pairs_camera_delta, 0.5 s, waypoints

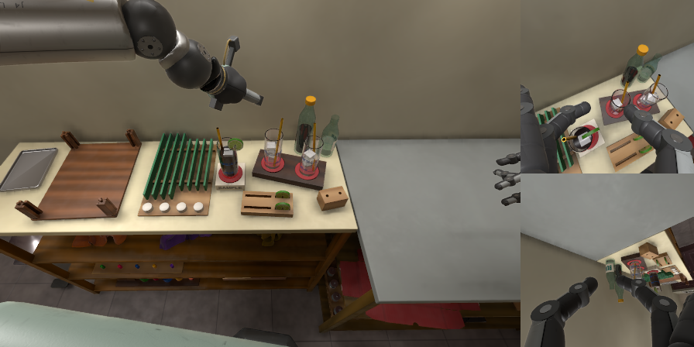R 606 -16 621, -55 10 83, -62 63 -48, 23, tips 0 -21 145, 23 102 129, 0 20 147, -23 101 130. L -36 -193 633, 36 -5 93, 86 40 -31, 41, tips 0 30 145, 23 -97 134, 0 -29 146, -23 -97 134. Base. Head 8 52. Camera 723, 0 -61 -79

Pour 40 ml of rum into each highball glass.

R: position x=+1 y=+1 z=-2 rotation rx=+0.0 ry=+0.0 rz=+0.0 grip=+97 thumb thumb_x=+0 thumb_y=-52 thumb_z=+1 index index_x=+0 index_y=-28 index_z=+17 middle middle_x=+0 middle_y=+50 middle_z=+1 ring ring_x=+0 ring_y=-22 ring_z=+14 | L: position x=+1 y=+1 z=-2 rotation rx=+0.2 ry=+0.0 rz=+0.1 grip=+1 thumb thumb_x=+0 thumb_y=+0 thumb_z=+0 index index_x=+0 index_y=-5 index_z=-4 middle middle_x=+0 middle_y=+0 middle_z=+0 ring ring_x=+0 ring_y=-5 ring_z=-4 | base forward=+0 left=+0 turn_left=+0.0 | head pan=+0.2 tilt=-0.1
